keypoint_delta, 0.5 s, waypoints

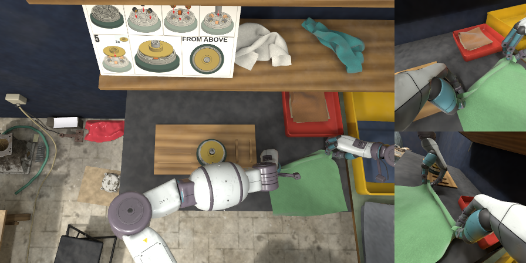R 565 1152 214, -14 99 -4, -78 -9 62, 1, tips 21 47 153, 30 69 154, 6 69 154. L 323 1158 142, 34 89 -29, 1 -31 -95, 9, tips 22 -43 153, 30 -73 154, 6 -73 154. Base. Camera 1209, 0 97 26, 100 0 0

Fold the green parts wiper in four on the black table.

R500496498512502494488498514t501490500i500509500m500510500 L500493498500497487500507521t500511500i500489500m500491500 B500500500
